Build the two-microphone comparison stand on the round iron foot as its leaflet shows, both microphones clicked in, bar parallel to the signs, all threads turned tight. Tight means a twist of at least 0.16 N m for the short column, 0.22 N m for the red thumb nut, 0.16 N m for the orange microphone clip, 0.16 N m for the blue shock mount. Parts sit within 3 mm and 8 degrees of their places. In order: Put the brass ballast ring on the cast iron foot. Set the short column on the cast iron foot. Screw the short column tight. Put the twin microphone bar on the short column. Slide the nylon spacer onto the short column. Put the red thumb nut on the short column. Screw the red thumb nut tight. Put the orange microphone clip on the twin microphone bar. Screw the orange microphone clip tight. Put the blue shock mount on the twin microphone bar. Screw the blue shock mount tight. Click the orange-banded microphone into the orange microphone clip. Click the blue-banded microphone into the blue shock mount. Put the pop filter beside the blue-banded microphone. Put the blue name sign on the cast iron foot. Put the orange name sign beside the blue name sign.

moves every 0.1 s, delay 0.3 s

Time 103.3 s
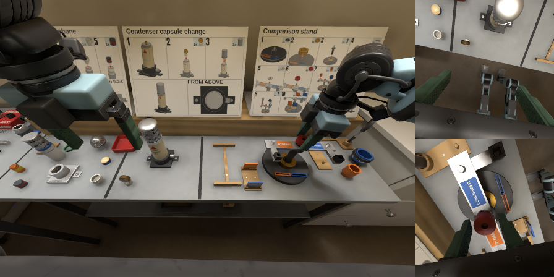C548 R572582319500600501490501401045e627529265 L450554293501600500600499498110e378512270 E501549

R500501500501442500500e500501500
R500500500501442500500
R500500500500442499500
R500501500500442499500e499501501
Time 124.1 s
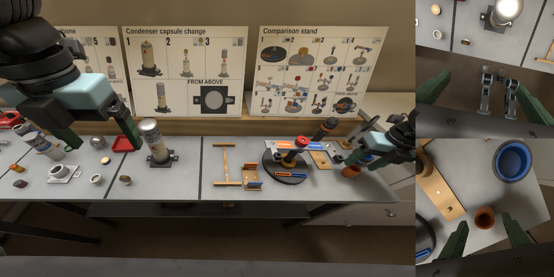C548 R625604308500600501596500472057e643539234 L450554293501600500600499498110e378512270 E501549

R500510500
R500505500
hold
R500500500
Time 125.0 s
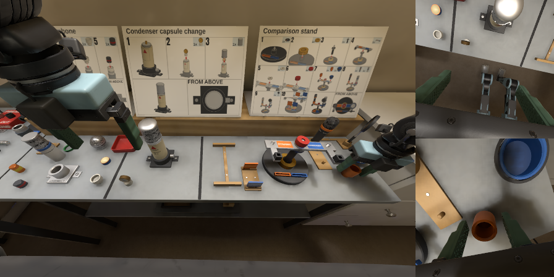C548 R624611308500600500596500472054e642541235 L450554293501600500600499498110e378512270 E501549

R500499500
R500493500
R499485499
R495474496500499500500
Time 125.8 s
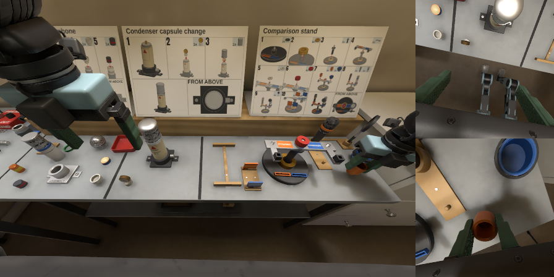C548 R622600306500600501597500475035e643539232 L450554293501600499600499498110e377512270 E501549

R441458477499481500500
R438465490499479500500e491480531
R438474503499479500500
R438485512499480501500
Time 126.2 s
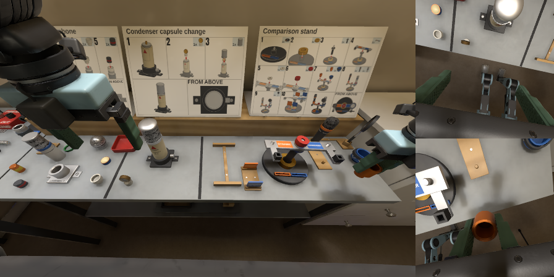C548 R600581294501600501600499499035e643536232 L450554293501600500600499498110e378512270 E501549

R438496520499480501500
R440500535500480501500e463483560
R442501548501481501500e454486561
R451504549501484501500e455492551
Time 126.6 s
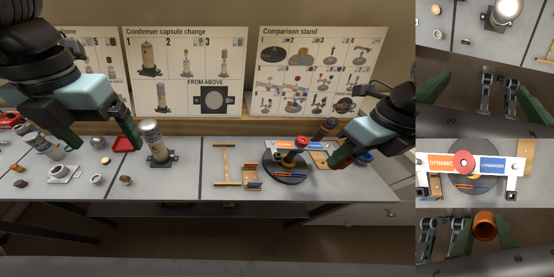C548 R573573299501600500596499530035e634528254 L451554293501600499600499498110e378512270 E501549

R463507540501488500500
R480505524501493500500
hold
hold
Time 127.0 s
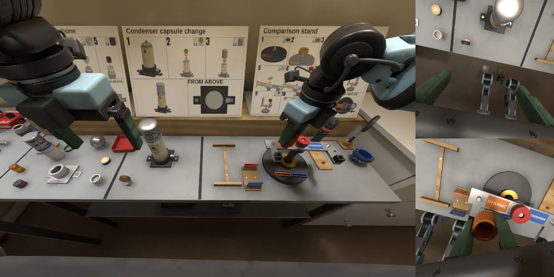C548 R554574316500600500586500550035e620523272 L451554293501600499600499498110e378512269 E501549

hold
R501503501
R501505501
R501504501
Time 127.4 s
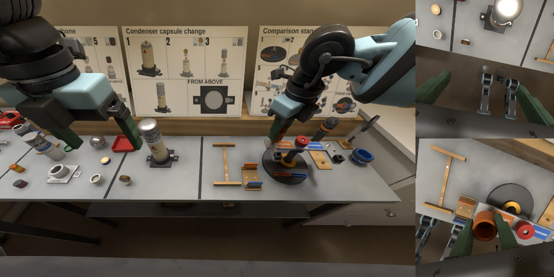C548 R551575320500600501584500554035e614523277 L450554293501600500600499498110e378512270 E501549

R501502500
R500504500
R500507500
R500507500
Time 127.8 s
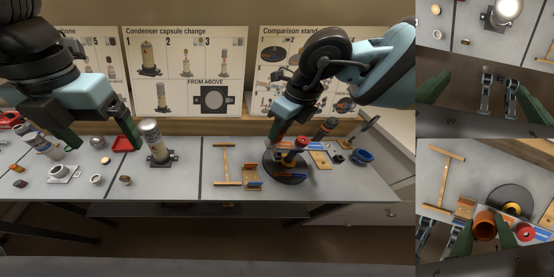C548 R551577320500600500584499554035e614524277 L450554293501600500600499498110e378512270 E501549

R500506500
R500503501
hold
hold
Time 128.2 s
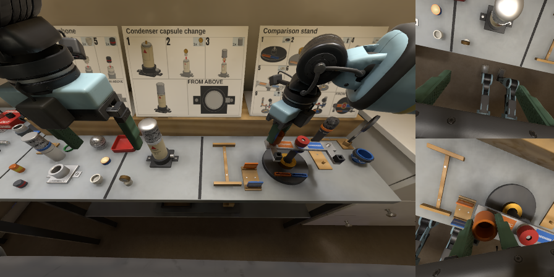C548 R551579320500600500584500554035e615525277 L450554293501600500600499498110e378512270 E501549

R501503501500524500504
R501503501500548500500
R501504501500555500500e500496499
R501504501500556501500e499494499
R500504501499556501500e500496499
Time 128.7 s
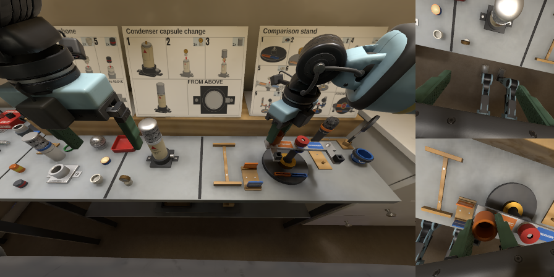C548 R551579320500600500591500541035e614526278 L450554293501600500600499498110e378512270 E501549

R500504500499557501500e500496499
R500504500500556501500
R500504500499557502500
R500504500499556502500
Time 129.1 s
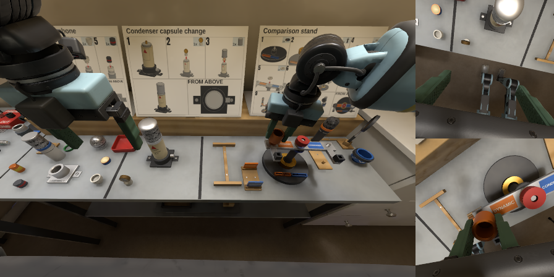C548 R551579320501600501587500450035e614522277 L450554293501600500600499498110e378512270 E501549

R500504500500556501500e501496498
R500504500500557501500e500494498
R500504500500556501500e501496498
R500504500500557501500e501496498
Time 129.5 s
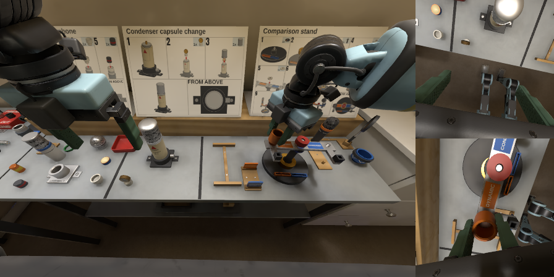C548 R551579320501600500530500405035e614522277 L451554293501600500600499498110e378512270 E501549

R500504500500557501500e500494498
R500504500500557501500e500494498
R500504500500557501500e500497499
R500504500500556501500e499496499
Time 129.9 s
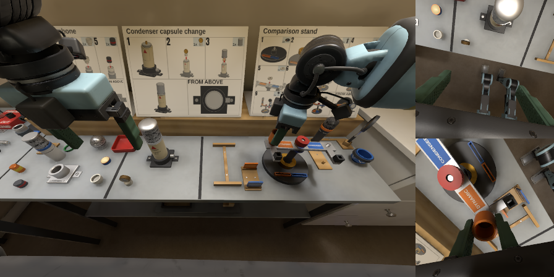C548 R551579320501600500448501414035e614519276 L451554293501600500600499498110e378512270 E501549

R499504500499556502500e500495498
R499504500499556502500e499495499
R499504500500557501500e499495499
R499504501500556501500e498494499
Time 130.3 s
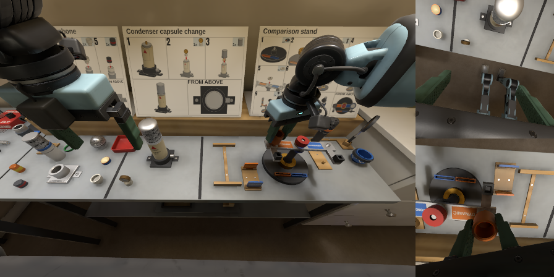C548 R551579320501600501400501493035e613515276 L450554293501600499600499498110e378512270 E501549

R499504501499556502500e499496499
R499504501500556502500e499494498
R499504501500556502500
R500504501500557502500
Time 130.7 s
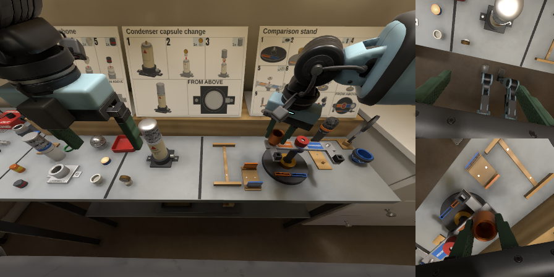C548 R551580320501600501422501563035e612513276 L450554293501600499600499498110e378512270 E501549

R500504501500552501500
R500504501500533501500
R500503501500512501500
hold
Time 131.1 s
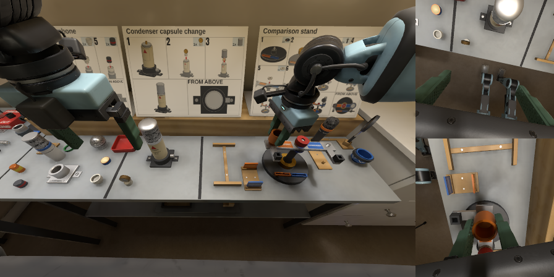C548 R551580320501600500495500600035e611510275 L450554293501600500600499498110e378512270 E501549

hold
R500504501500500501512
hold
hold
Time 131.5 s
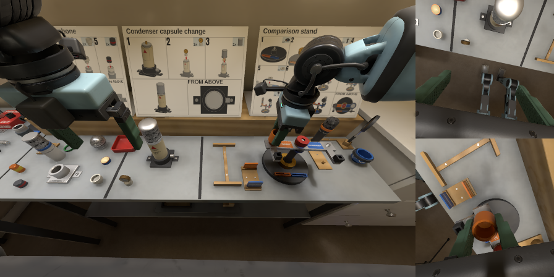C548 R551580320501600500524500597035e610509275 L450554293501600500600499498110e378512270 E501549

R499499500
R499499499501496500500
R500499500501476500500e500500500
R500500500500454500500
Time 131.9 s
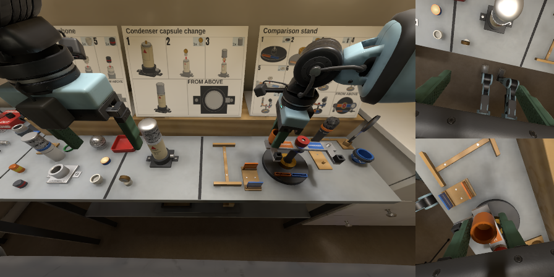C548 R551581320500600500524500597047e611510275 L450554293501600499600499498110e378512270 E501549

R500500500500445499500
R501500500501443499500
R501500500501443500500e503506500
R501500499500443500500
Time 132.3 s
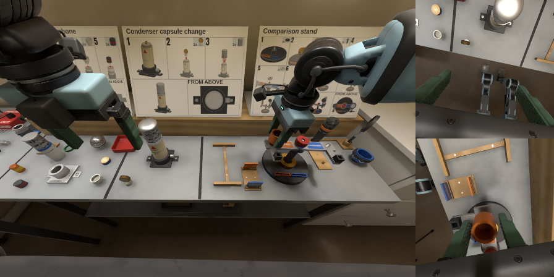C548 R551580320500600500477500597047e611512275 L451554293501600500600499498110e378512270 E501549

R500499500501443499500
R500500500501443499500e502506501
R500500500500442500500
R501500500500443500500
